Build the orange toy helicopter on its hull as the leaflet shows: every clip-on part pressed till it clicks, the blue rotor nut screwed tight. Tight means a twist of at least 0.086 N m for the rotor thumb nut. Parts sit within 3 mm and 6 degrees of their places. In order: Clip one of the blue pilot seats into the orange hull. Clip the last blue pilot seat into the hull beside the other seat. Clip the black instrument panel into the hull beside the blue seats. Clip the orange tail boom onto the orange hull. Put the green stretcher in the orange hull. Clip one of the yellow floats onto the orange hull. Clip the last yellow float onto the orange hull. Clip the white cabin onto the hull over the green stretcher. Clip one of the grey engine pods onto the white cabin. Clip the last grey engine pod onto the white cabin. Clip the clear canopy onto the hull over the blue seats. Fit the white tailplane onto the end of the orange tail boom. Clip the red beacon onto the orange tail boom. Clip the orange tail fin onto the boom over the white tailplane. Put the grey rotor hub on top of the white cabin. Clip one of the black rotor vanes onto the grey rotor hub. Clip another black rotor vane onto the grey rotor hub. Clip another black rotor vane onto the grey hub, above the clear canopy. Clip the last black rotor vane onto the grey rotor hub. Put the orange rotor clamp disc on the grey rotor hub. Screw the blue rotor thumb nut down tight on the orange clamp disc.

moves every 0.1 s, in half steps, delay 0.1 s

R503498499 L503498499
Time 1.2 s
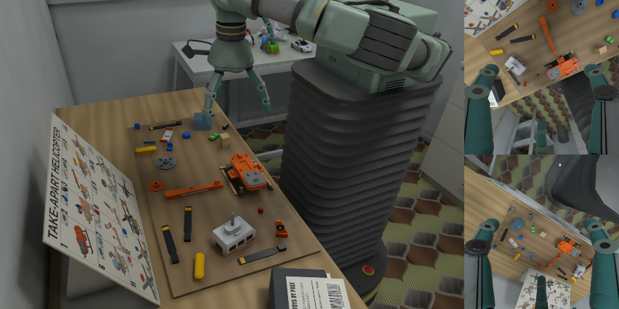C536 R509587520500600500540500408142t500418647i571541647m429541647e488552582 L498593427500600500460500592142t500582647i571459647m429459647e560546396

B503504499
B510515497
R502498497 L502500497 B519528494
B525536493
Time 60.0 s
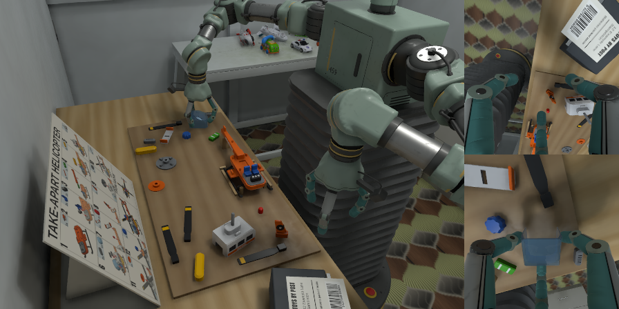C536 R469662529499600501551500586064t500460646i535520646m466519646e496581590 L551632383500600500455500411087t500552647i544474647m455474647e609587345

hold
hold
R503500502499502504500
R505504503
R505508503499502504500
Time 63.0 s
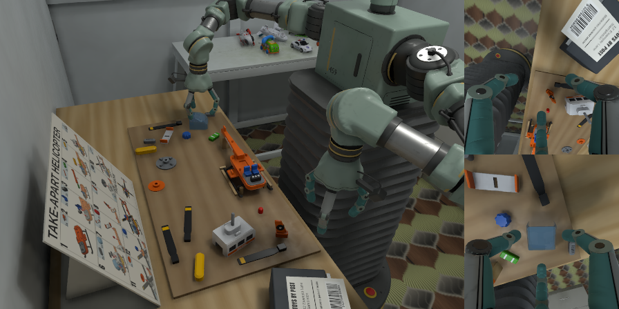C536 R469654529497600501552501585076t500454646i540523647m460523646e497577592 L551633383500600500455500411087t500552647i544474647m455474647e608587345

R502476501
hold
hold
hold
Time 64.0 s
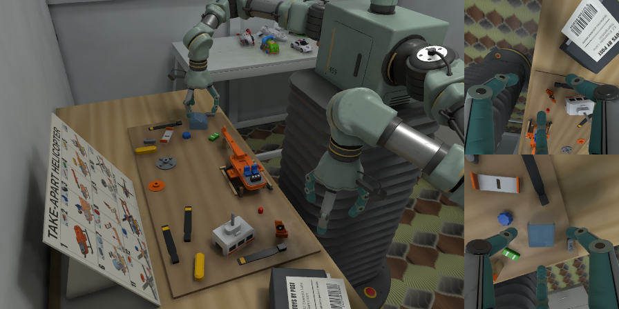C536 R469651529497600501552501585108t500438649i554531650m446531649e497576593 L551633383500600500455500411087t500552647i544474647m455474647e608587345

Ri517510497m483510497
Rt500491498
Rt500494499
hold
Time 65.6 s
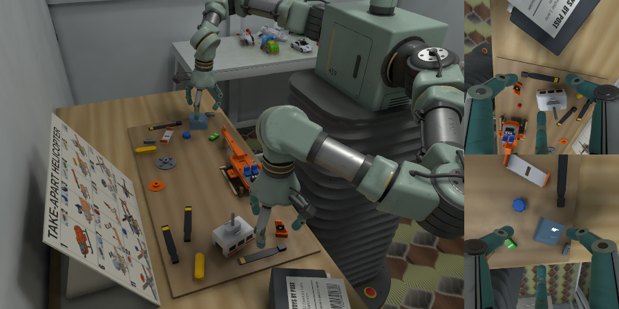C536 R472648524489599505510496599085t500444647i543525647m460523646e494572588 L515640378501600501455501411087t500552647i544474647m455474647e579593351

R518486480506446509500t500508499i490494492m510494489 L369532481
R518486480505446510500t500508500i490494488m511494489 L376542481
R518486480505446510500t500512495i490494490m510495493 L396558484
R516486482504446512500t500512492i490494494m508496497 L422572487497500501500
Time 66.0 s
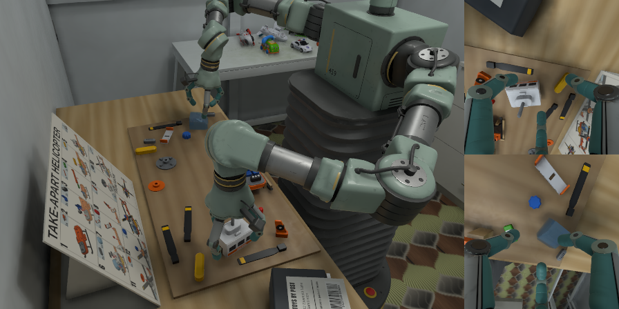C536 R475646521482598504479493598056t500456645i529517635m474515634e493570587 L494647375501600501455501411087t500552647i544474647m455474647e563594360

R518484480502446511500t500511489i497498498m502499499 L455574492
R519484482502446511500t500512491i497498499m502498499 L481564497e479528525
R519484482501446513500t500509494i497499499 L496542499e492514512
R519484482500446512500t500507497 Le496506507
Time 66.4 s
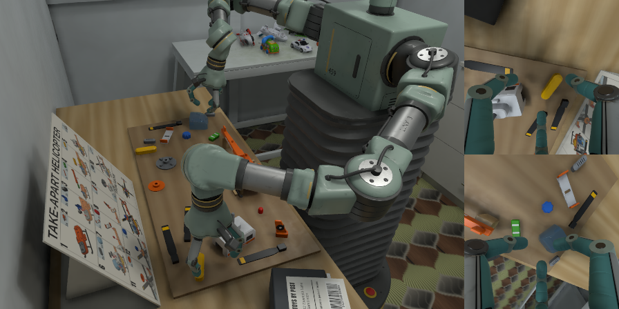C536 R477644518475597499451489587038t500471633i523513633m477513633e494567586 L488657374501600500455500411087t500552647i544474647m455474647e558599364

R516486482500446512500t500495504i497498499m503498499
R516486482498446511500t500493503i499499500m501500500
R516488482497446512500t500500499
R516488482497446512500
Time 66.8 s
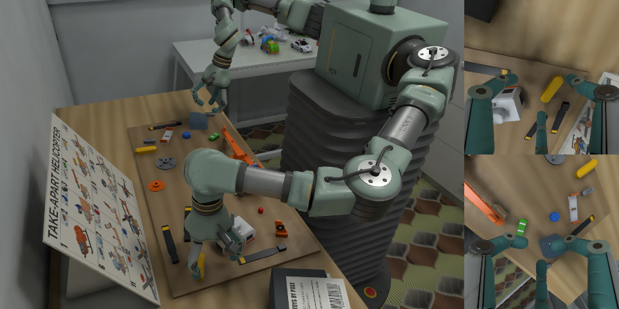C536 R479642515471595489428485568038t500468635i521512633m479512632e495567588 L488659374500600500455500411087t500552647i544474647m455474647e558599364

R516490482495446511500
R515494481495446511500t500504499
R515502481493446510500
R514510483495448508500 L503498499
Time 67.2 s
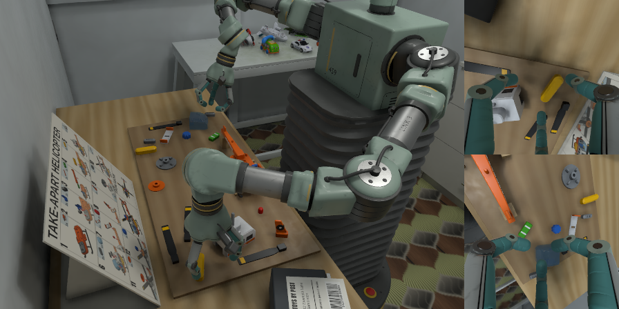C536 R481641511470593478412481543034t500474633i521512633m479512633e497567592 L488659374500600500455500411087t500552647i544474647m455474647e558599364

R515524484493450507500t500501500
R514538485493454507500e507520512
R512554489494464506500
R509564494495476504500
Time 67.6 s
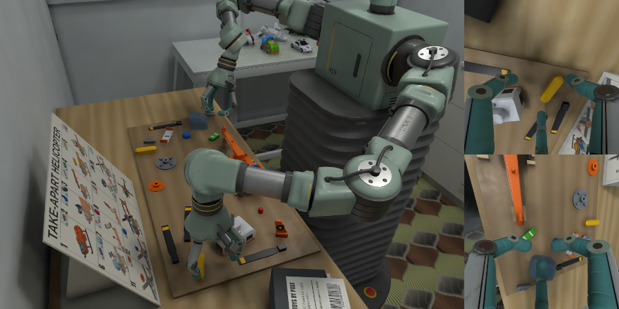C536 R483647508473590467404479519034t500475633i521512633m479512633e499571594 L488659374500600500455500411087t500552647i544474647m455474647e558599364

R507566497
R504564498
R503554499
R503544499
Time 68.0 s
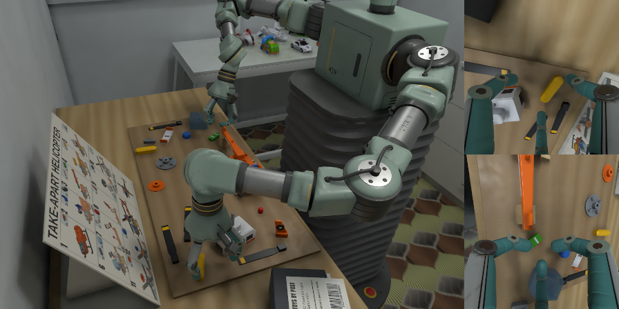C536 R484658508475590464403478514034t500475633i521512633m479512633e498577593 L488659374500600500455500411087t500552647i544474647m455474647e558599364

R502526501
R503512499
hold
hold
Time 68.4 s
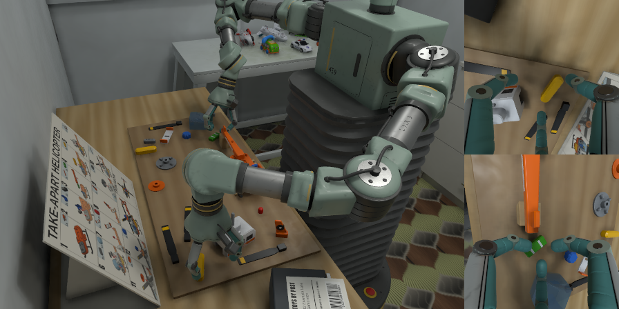C536 R484662508475590464403478514034t500475633i521512633m479512633e497579593 L488659374500600500455500411087t500552647i544474647m455474647e558599364

hold
R500512500502498501500 L503514499502500501500
R499526502 L503532499
R502534501 L504540501
R502528501 L502534501
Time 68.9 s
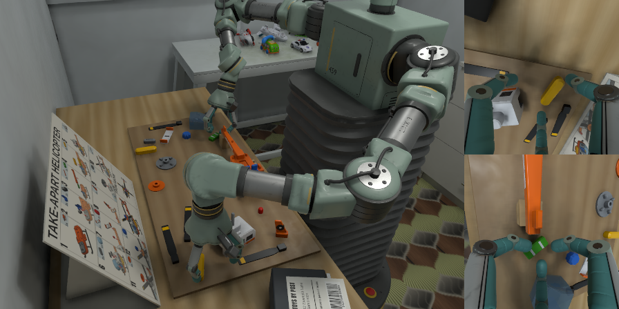C536 R484665508475590465403478514034t500475633i521512633m479512633e497581592 L488663374500600500455500411087t500552647i544474647m455474647e558601365

R502518501 L502522501
hold
hold
R503498499 L504498501
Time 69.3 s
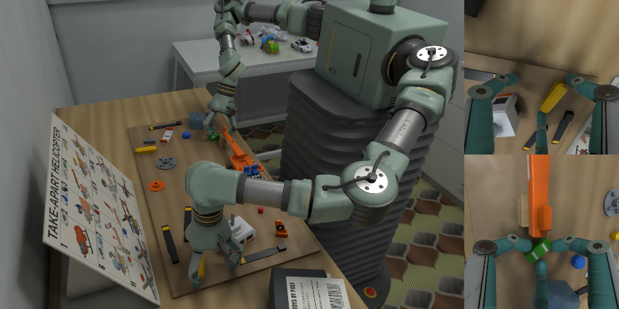C536 R484668508475590465403478513034t500475633i521512633m479512633e497583591 L488666374500600500455500411087t500552647i544474647m455474647e558603365

hold
hold
Rt500508500i493496500m507496500 Lt500492500i493504500m507504500
Rt500501499i498499499m502499499 Lt500498500i498501499m502502500
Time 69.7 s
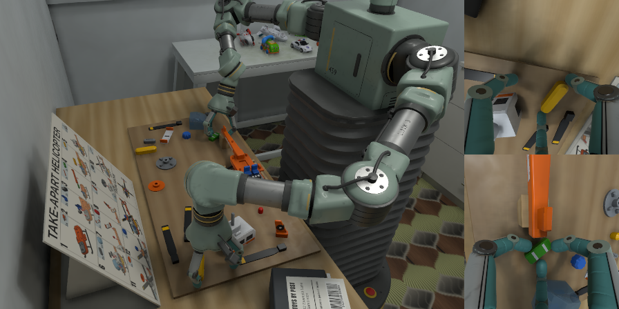C536 R484668508475590465403478513030t500477633i520512633m480512633e497583591 L488666374500600500455500411084t500550647i543475647m457475647e558603365

Rt500502499i496498498m504498498 Lt500495500i494504499m506504500
Rt500503500i496497500m504498500 Lt500499500i496503500m500501500
Rt500503501i497498501m503498501 Lt500500499i496503500
Rt500504501i497498501m503498501 Lt500499500i499500500m501501500
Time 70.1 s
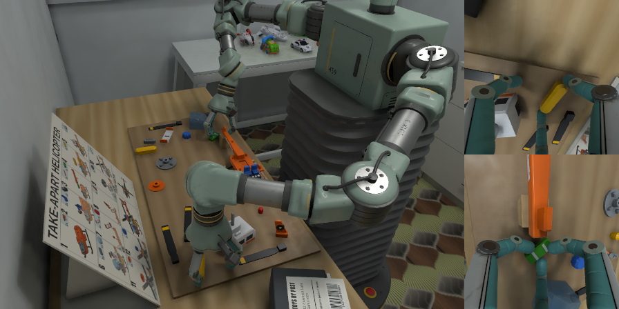C536 R484668508475590465403478513021t500480633i515509632m484510633e497583591 L488666374500600500455500411076t500548647i537479647m459476647e558603365

Rt500500499i499500499m501499499 Lt500495499i496502499m506504499
Rt500502498i498499498m503497497 Li495502499m507504499
Lt500494499i495503499m507504499
Rt500504499i497498499m504496498 Lm506505499
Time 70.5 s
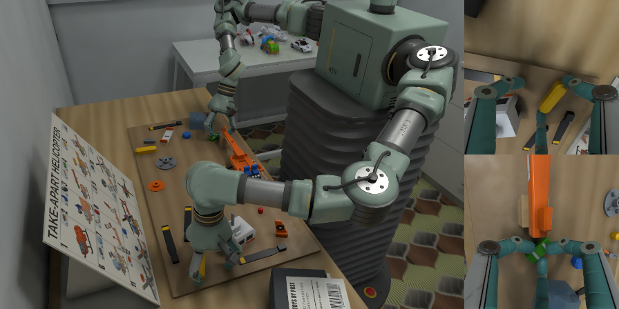C536 R484668508475590465403478513019t500480632i513508631m485510632e497583591 L488666374500600500455500411070t500546646i533481646m461476646e558603365

Rm503496498 Lt500495500m505506499
hold
Rt500503498
hold
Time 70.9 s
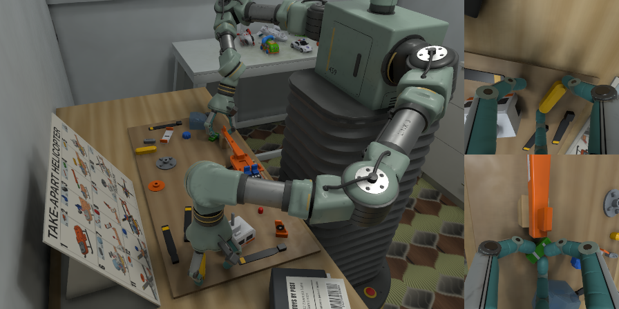C536 R484668508475590465403478513017t500481633i511506631m485510633e497583591 L488666374500600500455500411069t500546646i532482645m462476646e558603365

R503496499
R503484499 Lm504507499
R503468499
R502444501
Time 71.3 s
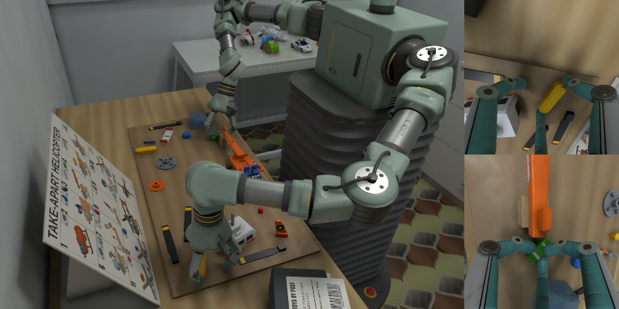C536 R484666508475590465403478513017t500481633i511506631m485510633e497582592 L488666374500600500455500411069t500546646i532482645m462476646e558603365

R504422498
R511404483500492500500
R521396464500482500500
R535412435498466499500
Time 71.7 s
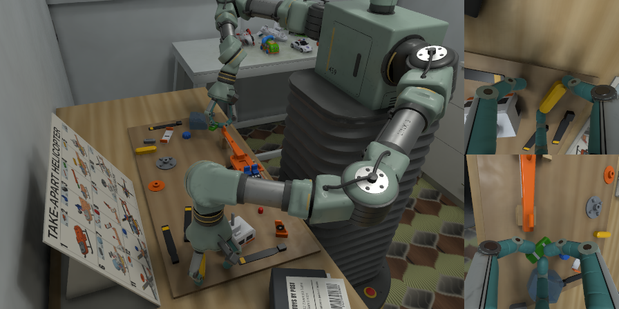C536 R485652506476590463403478510017t500481633i511506631m485510633e498574593 L488666374500600500455500411069t500546647i532482645m461476646e558603365

R548440407499452497500m503494498
R556470389499442497500
R560488379499438497500e436476382
R562498376499436497500e439480370
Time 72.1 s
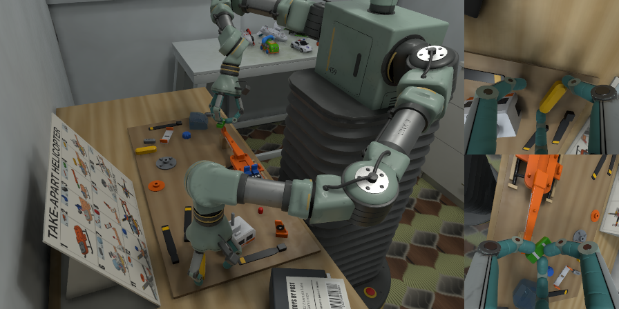C536 R493645489489590458404479482017t500480633i511506631m485510633e489569579 L488666374500600500455500411069t500546647i532482645m461476646e558603365

R565500375498436496500e448484361
R565502375498436496500
R563508378498438496500
R558524390499444497500 Lm504507499
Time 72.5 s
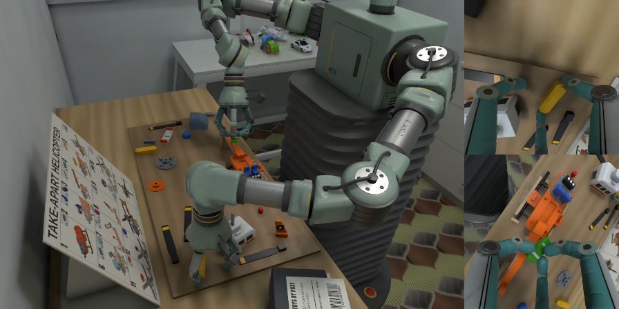C536 R503646468506590457416481449017t500480633i511506631m485510633e481566556 L488666374500600500455500411069t500546647i532482645m461476646e559603365

R548538407499454497500
R533548438498468499500
R519550467
R508536491
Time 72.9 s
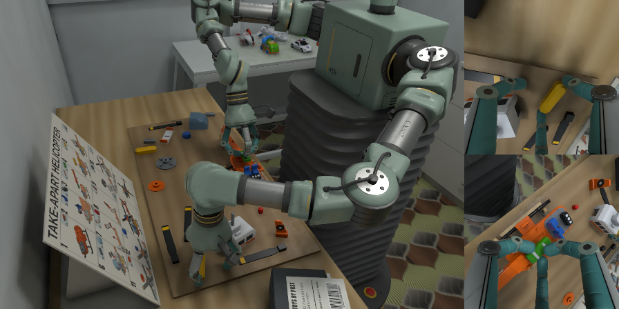C536 R509653456516590459429482432017t500480633i511506631m485510633e479571540 L488666374500600501455500411069t500546647i532482645m461477646e559603365

hold
hold
hold
R502498501
